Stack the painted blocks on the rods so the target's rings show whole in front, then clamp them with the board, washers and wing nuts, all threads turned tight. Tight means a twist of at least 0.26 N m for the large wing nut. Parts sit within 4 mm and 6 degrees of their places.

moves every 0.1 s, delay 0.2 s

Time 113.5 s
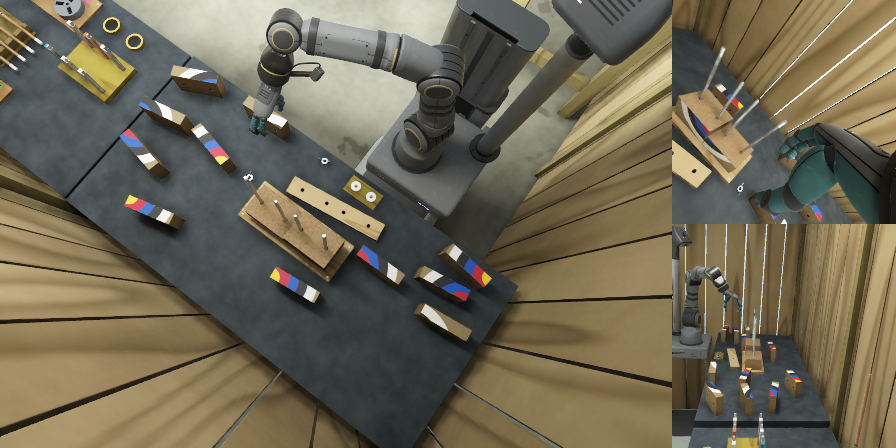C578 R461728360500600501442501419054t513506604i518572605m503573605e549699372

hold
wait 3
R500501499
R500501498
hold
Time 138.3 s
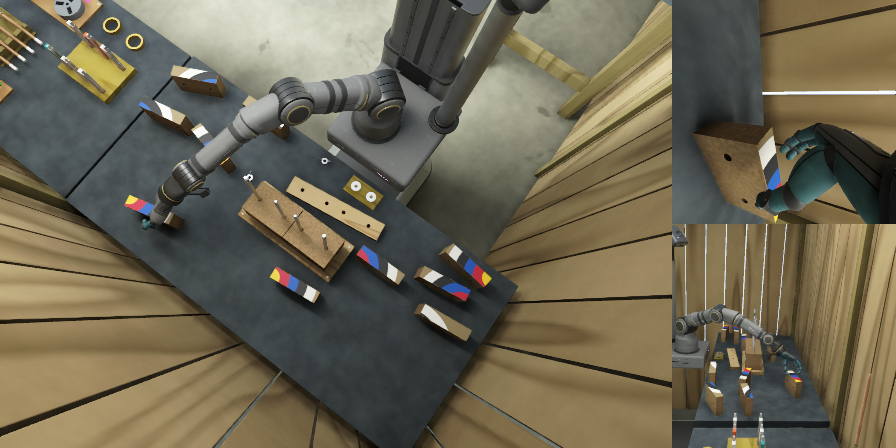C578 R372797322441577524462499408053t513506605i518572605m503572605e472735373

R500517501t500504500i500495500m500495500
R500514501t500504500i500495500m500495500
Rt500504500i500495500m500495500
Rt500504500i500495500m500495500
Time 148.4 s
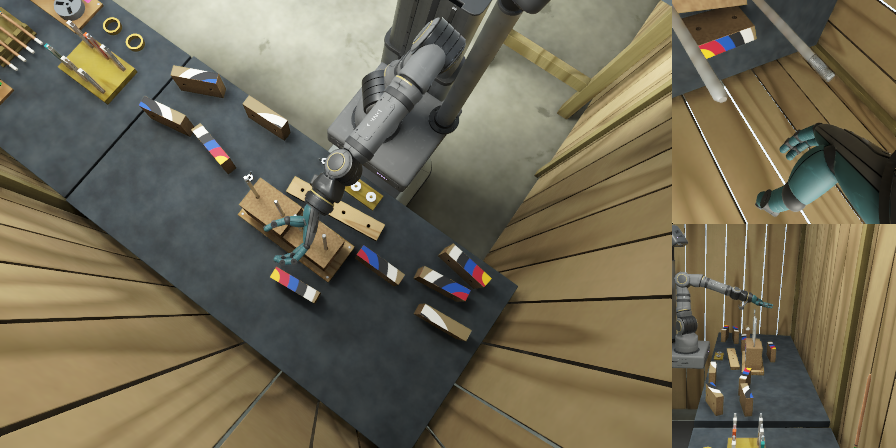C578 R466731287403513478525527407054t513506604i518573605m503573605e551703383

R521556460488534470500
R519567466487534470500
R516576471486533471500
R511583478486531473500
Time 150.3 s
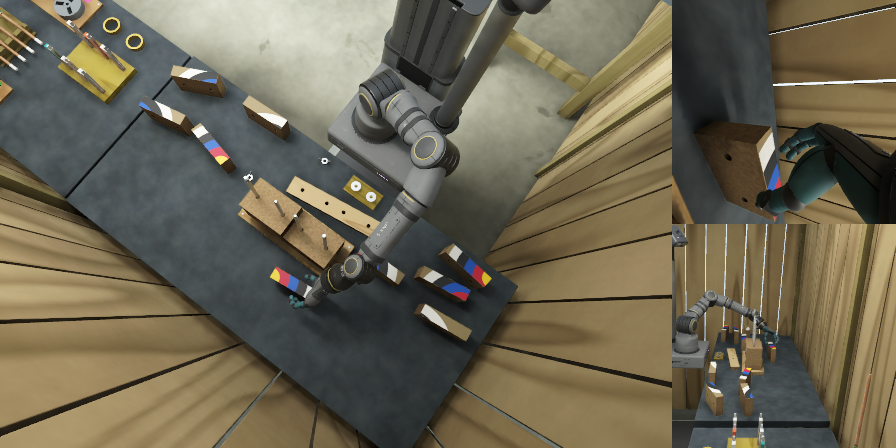C578 R475796270445577531450499413054t513506604i518573605m503573605e553733340

hold
R498507501501500500500t500503500i500496500m500497500
R497514501t500506500i500494500m500495500
R497519501
R498517501t500505500i500495500m500495500
R499512501t500504500i500495500m500495500
Rt500504500i500495500m500495500
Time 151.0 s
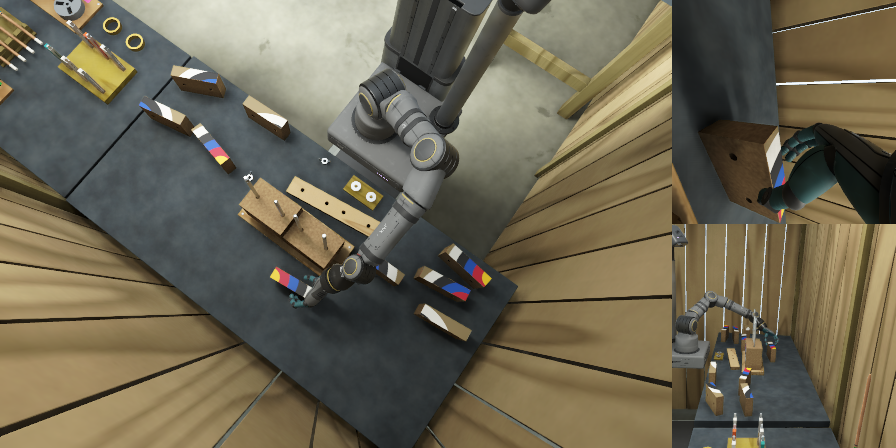C578 R474800270444577532450500413045t513511604i518568605m503568605e553735339

Rt500504500i500495500m500495500
Rt500504500i500495500m500495500
Rt500504500i500496500m500495500
Rt500504500i500498500m500495500
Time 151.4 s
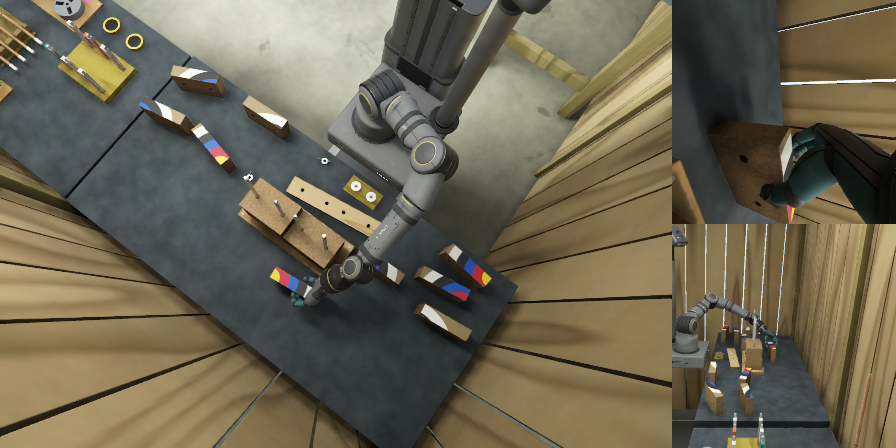C578 R474803270444577532450500413035t513515604i518562605m503562605e553736339

Rt499500500m500501500
R499498501t500509498i500494499m500498499
R500490501501499500500t501518496i500489497m500495498
R501477502502497501500t502523494i500485496m500492498
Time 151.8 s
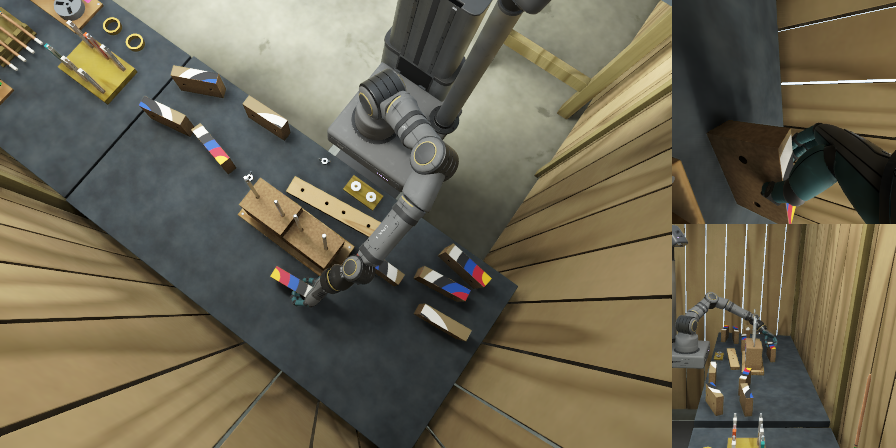C578 R474803270444577532450500413031t513517604i518560605m503560605e553736339

R504455505506492503500t502522494
R507435510510486505500t502523493i499484495m500491497
R507421514515481508500i499484496
R505416516518477511500e493450542
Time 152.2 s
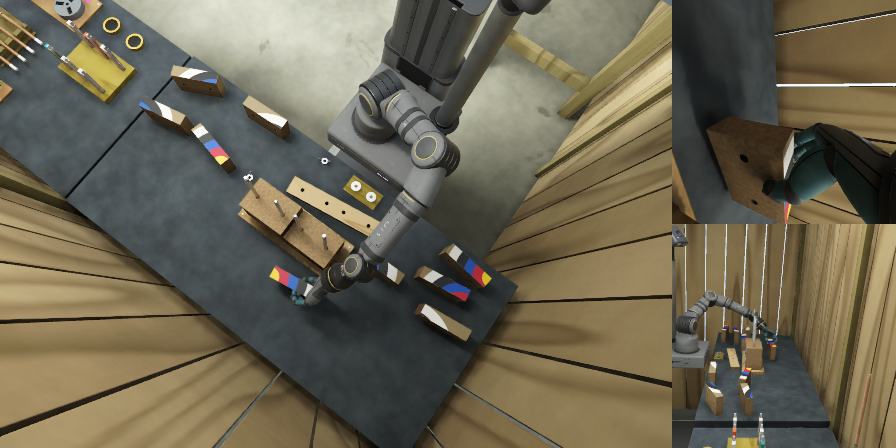C578 R475792271441574532456503410028t513518604i518559605m503559605e553730343

R500417518521474515500m501491497e491454543
R496420519524472519500e489459543
R489426519525472523500e489467540
R484433518526472526500
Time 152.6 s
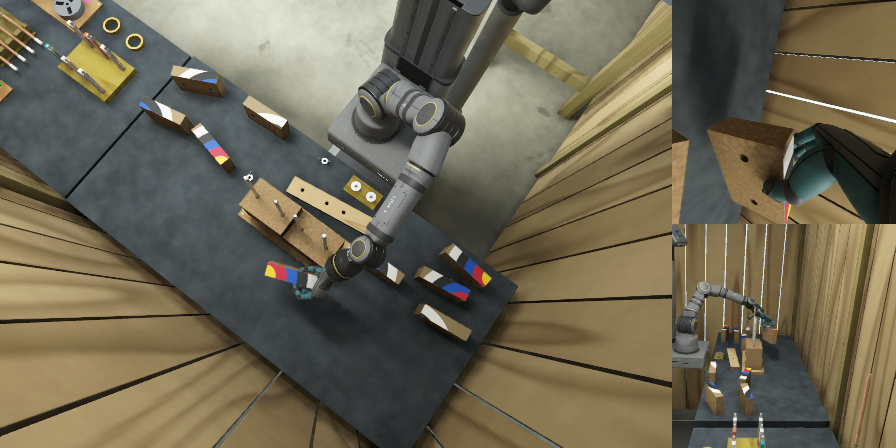C578 R476763277421555526483521404028t513519604i518559605m504559605e551715356

R479441516526473529500
R476449515525473530500
R474457513523474532500
R472464513522474533500
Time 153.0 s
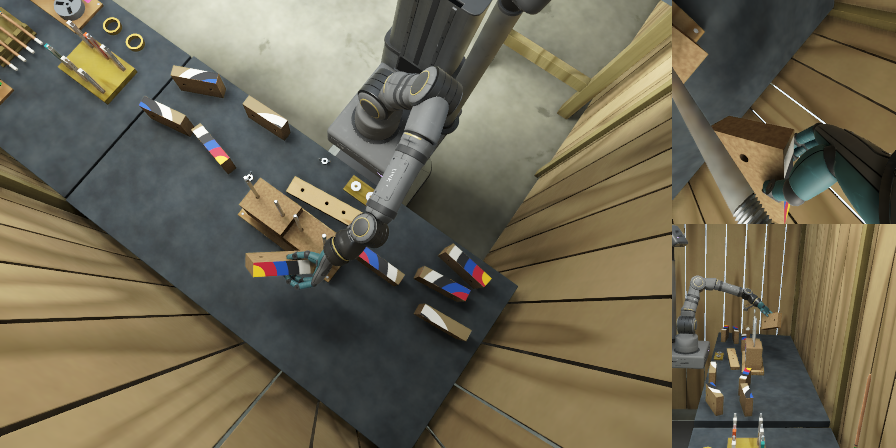C578 R470745281405527513499541409028t513519604i518559605m504559605e548707367

R471470512521474534500
R471476512520474534500
R473482513518475532500
R476487515516475530500
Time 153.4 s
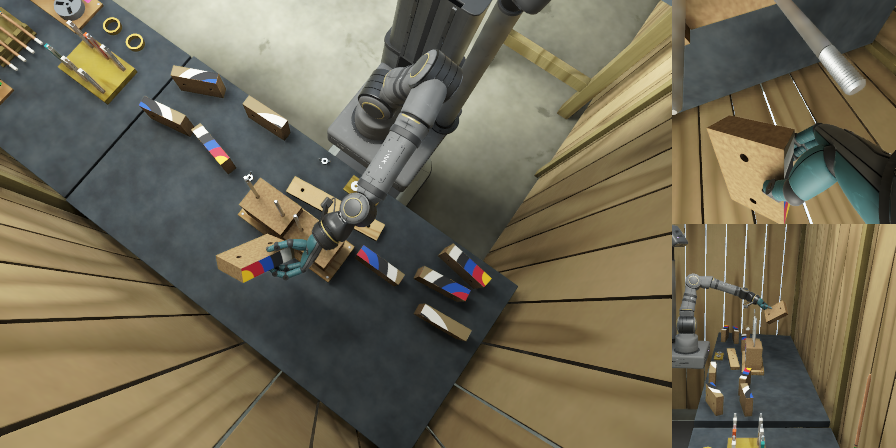C578 R461734284401492487505562422028t513519604i518559605m504559605e549705372

R479490519516475528500
R482492522516473527500
R486493529516470526500
R489494536517466524500
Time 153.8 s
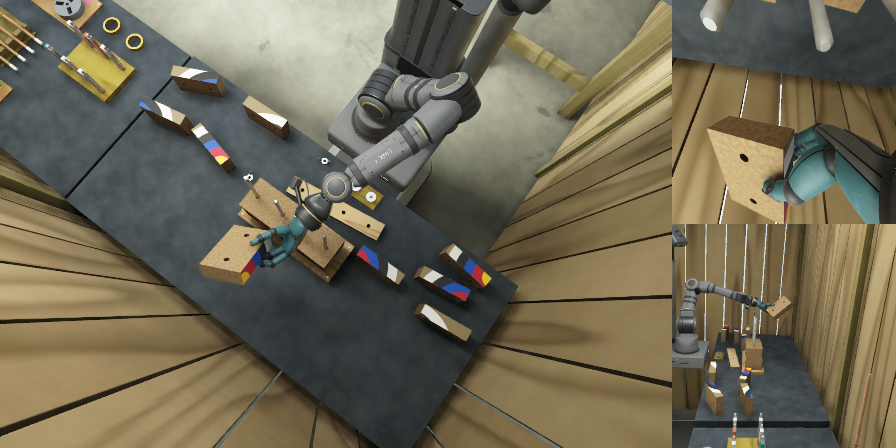C578 R455730288415468458503576435028t513519604i518559605m504559605e563718361

R494494547519464522500
R498495555521462518500
R502497563523462515500e457468511
R503500569525462512500e451468514
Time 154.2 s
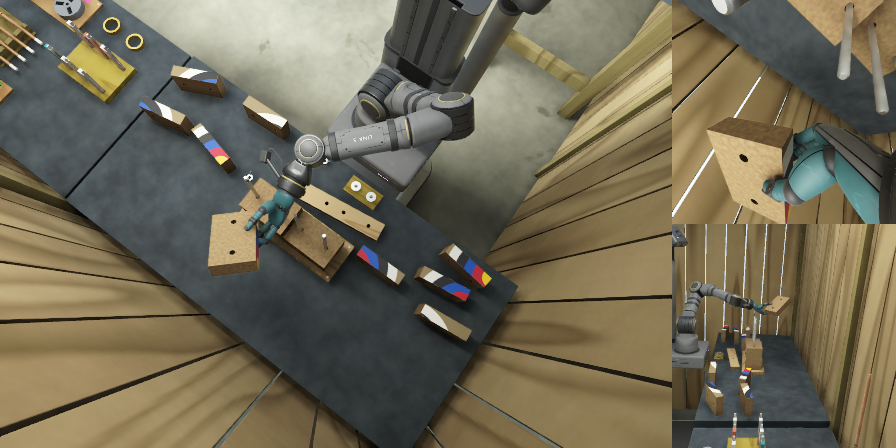C578 R453728299446462425503588453028t513519604i518559605m504559605e557717358

R502503574527462510500e447469518
R500506575528464509500e445471524
R497510567524470508500e452476527
R496513553519476507500e462482526
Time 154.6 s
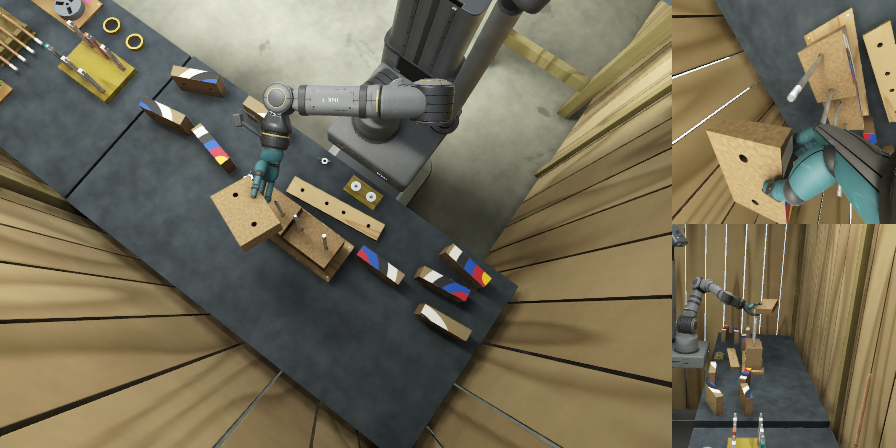C578 R455729320484482403504598481028t513519604i518559605m504559605e542707362

R496511532
R497506516506492502500
hold
R499500501
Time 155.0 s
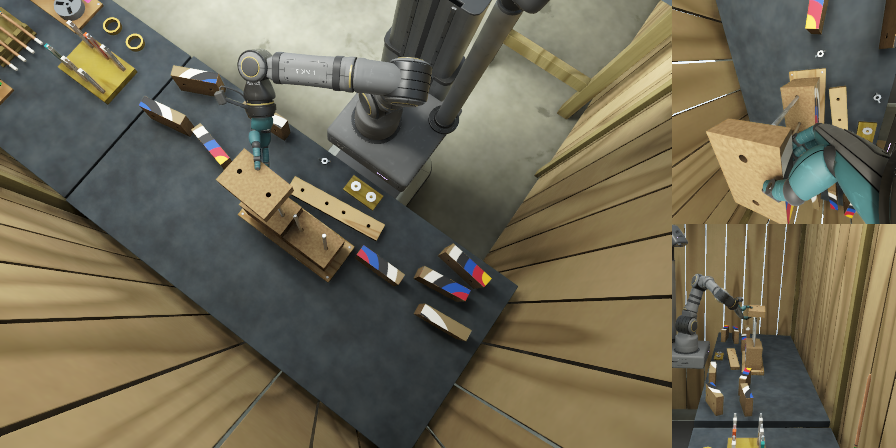C578 R455733333505498400501600498028t513519604i518559605m504559605e533703369

hold
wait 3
R499501499
hold
hold
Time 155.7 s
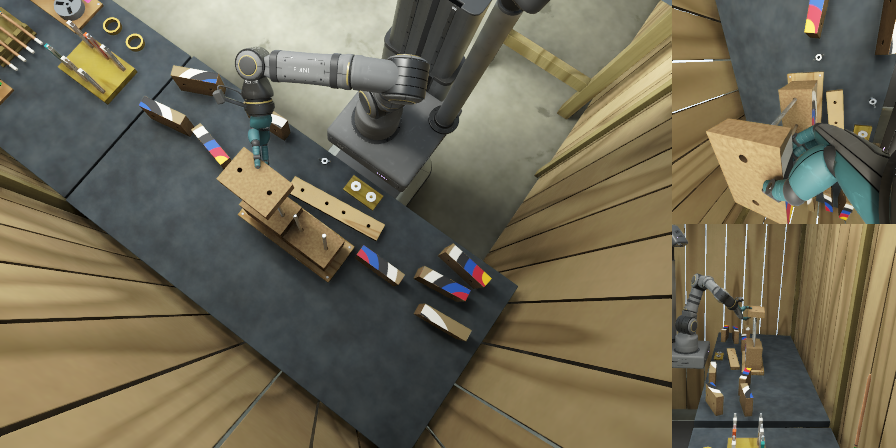C578 R455733333506499400500600499028t513519604i518559605m504559605e532703369

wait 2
R501500499500498501500
R502500498499497502500
R502501498
R501503498
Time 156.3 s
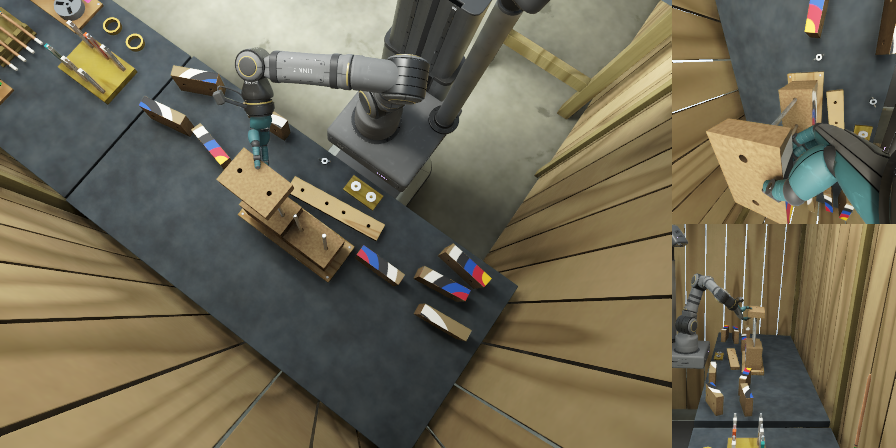C578 R455734333507499400500600499028t513519604i518559605m504559605e532702369

R500508499
R500513500
R500517500
R500520500e498500499
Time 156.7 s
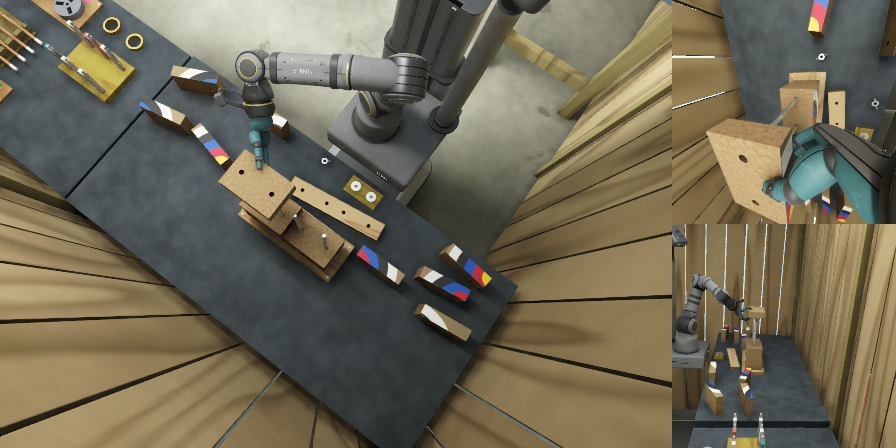C578 R456736333509499400499600498028t513519604i518559605m504559605e532702370

R500522500e497500499
R499526500e496500500
R499534500
R499543500
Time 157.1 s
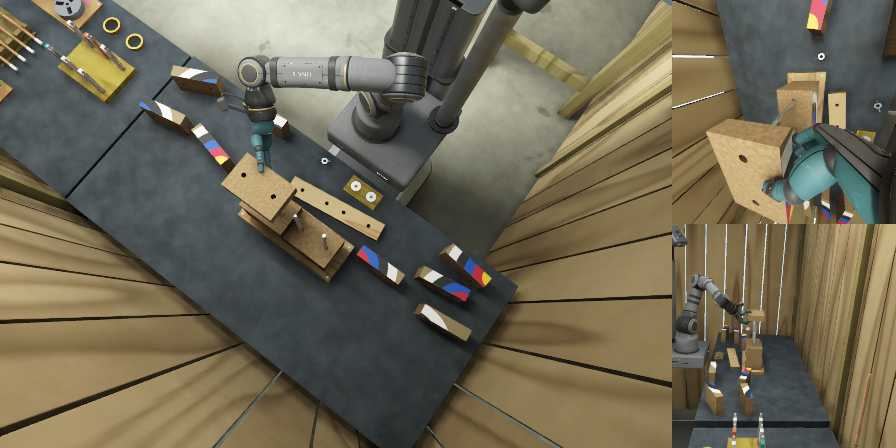C578 R456741333509498400499600498028t513519604i518559605m504559605e531702370

R498553500e482494518
R498560500e474492529
R499560500e470493531
R500553499501500501500t503523493i499484495e472499510
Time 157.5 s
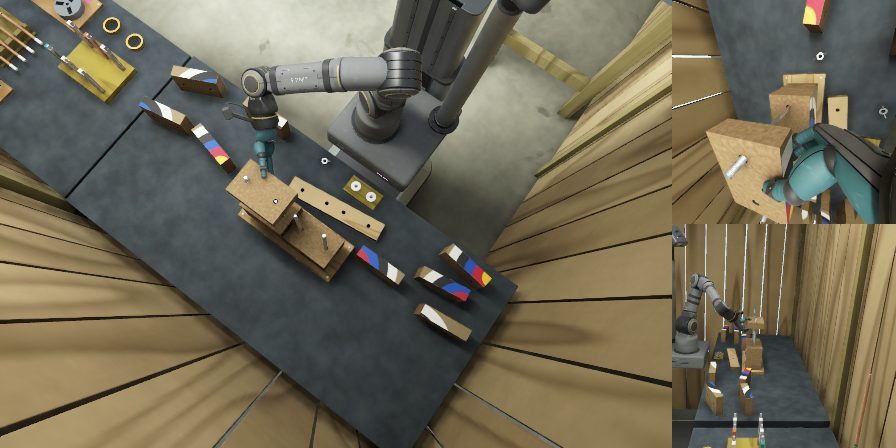C578 R456755333509498400499600498028t513519604i518559605m504559605e526701375

R500538499e481503494
hold
hold
hold
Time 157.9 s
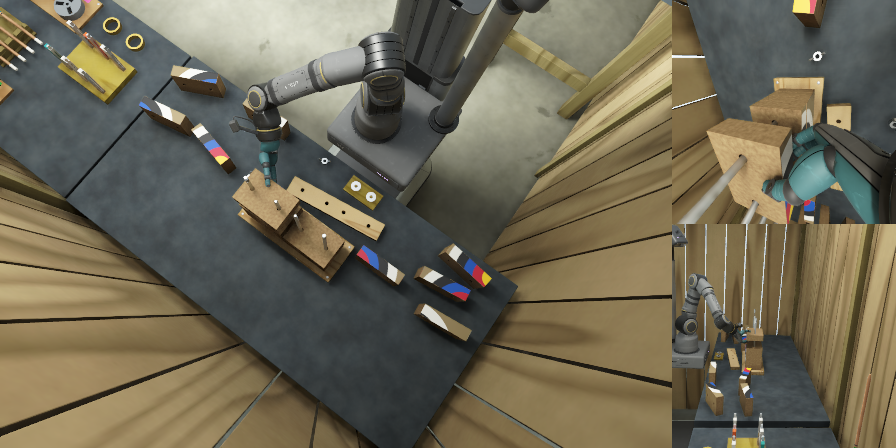C578 R456770333509499400498600499028t514518604i518559605m504559605e519700377

hold
hold
R502502503t501513497i499491498m500495499
R504504507t500501500i500499500m500499500
R506504510t500499500i500501500m500501500
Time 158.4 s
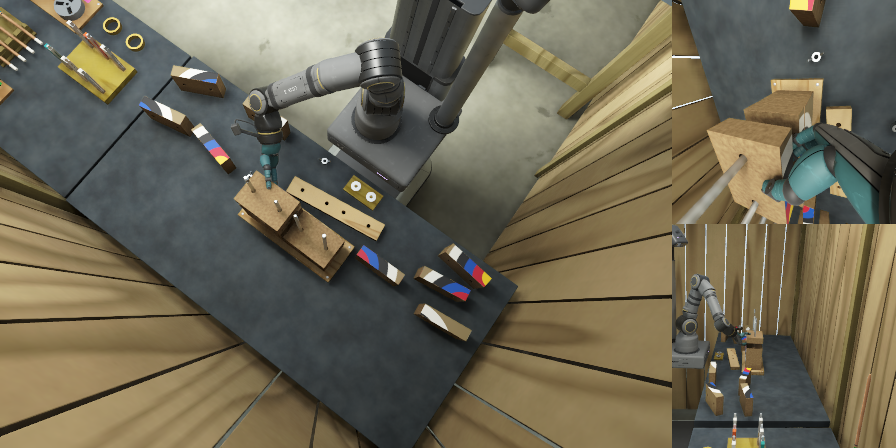C578 R456772333509499400498600499028t514518604i518559605m504559605e519701376

R507502511t500498500i500501500m500502500
R507503512t499499500i500502500m500502500
R507505510t499498500i500502500m500502500
R506506508t499493500i500508500m500507500
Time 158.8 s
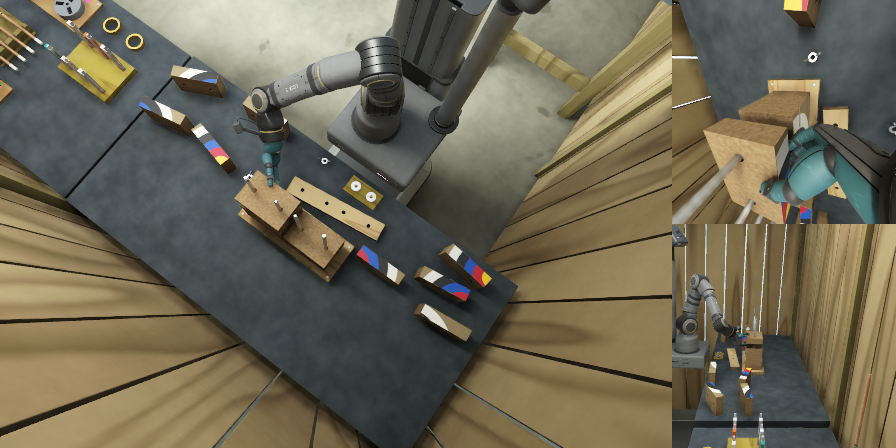C578 R457773335509499400498600499033t515516605i518561606m504561606e519700379

R505505507t499490500i500513499m500511500
R505502507i500511500
R506500508i500505500
R505500507i500501500
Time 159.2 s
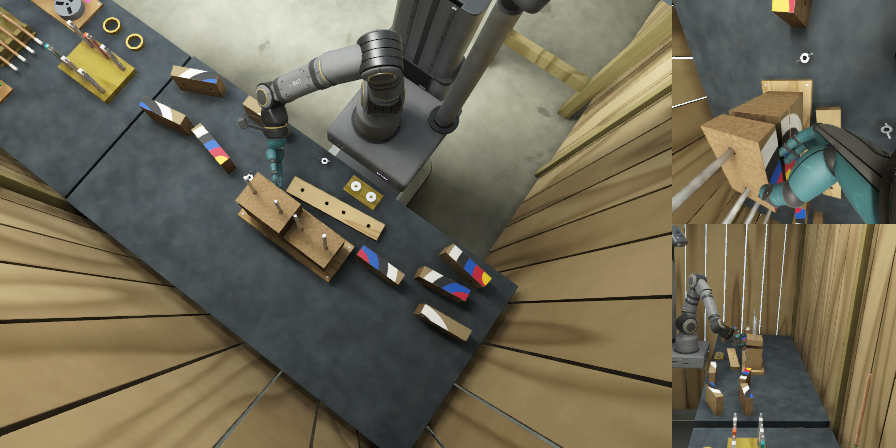C578 R459775338509499400498600499049t513509605i518571605m504569606e520699381

Ri500499500
Ri500499500
hold
hold
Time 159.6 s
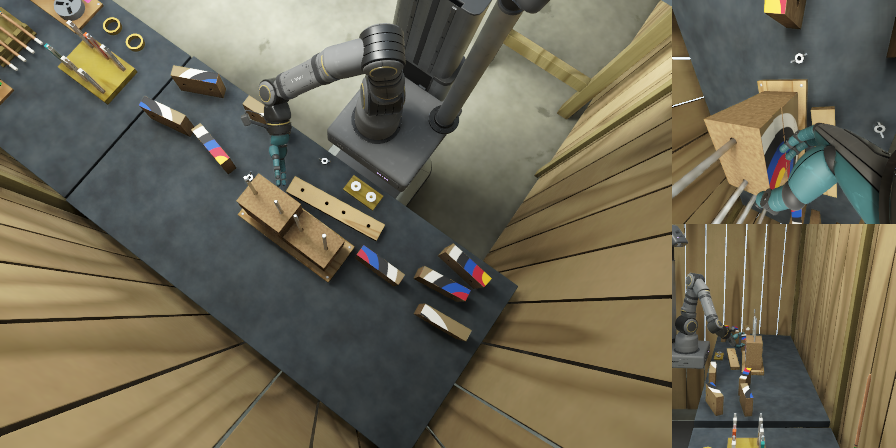C578 R461775340509499400498600499055t513506605i518574606m504573606e521699383

B499500500
B490500500
B475500501
B459499502
B452499503
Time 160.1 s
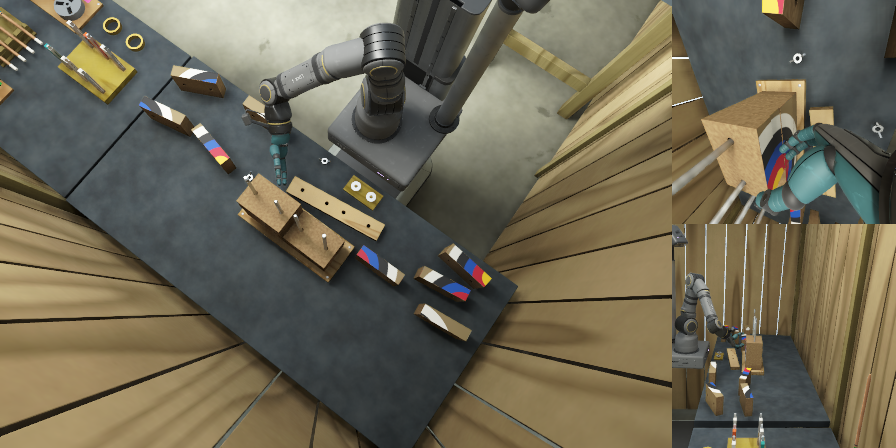C578 R463775342509499400498600499055t513506605i518573606m504573606e523699386

B454499503
B466500502
B483500501
hold
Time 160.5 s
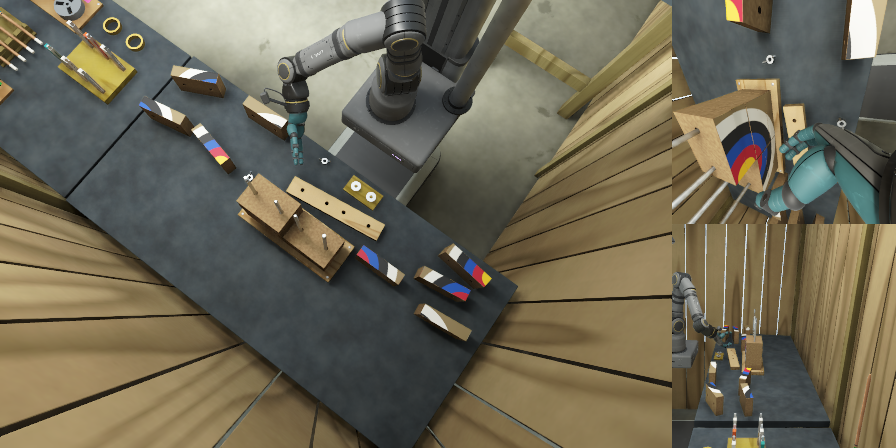C578 R475774357510499400498600499055t513506605i518573606m504573606e533699400

hold
hold
hold
hold
